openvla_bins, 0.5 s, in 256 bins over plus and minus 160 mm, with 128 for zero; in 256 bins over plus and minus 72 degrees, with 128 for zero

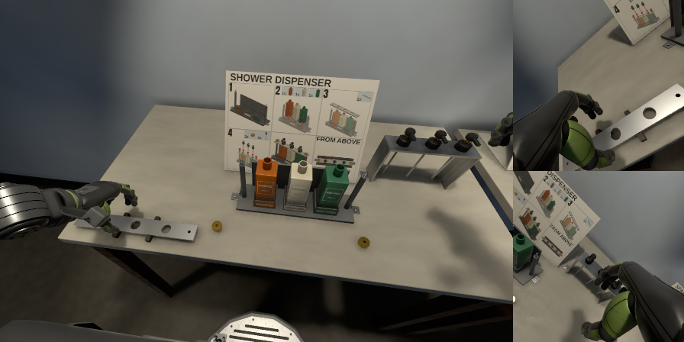R 427 -25 363, 0 65 76, -5 -76 65, 64, tips 15 7 124, 24 86 126, 6 86 126, -10 40 66, -21 39 59. L -323 106 542, 0 64 77, -13 76 -64, 60, tips 15 -10 125, 24 -84 125, 7 -85 125, -10 -40 67, -21 -39 60. Base. Head 7 50. Camera 570, 0 -64 -77

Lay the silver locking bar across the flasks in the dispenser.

128 127 128 128 128 128 170 128 128 128 128 128 128 128 128 128 128 128 128 128 128 128 127 136 143 128 128 128 160 128 128 128 128 128 128 128 128 128 128 128 128 128 128 128 128 128 128 128 128
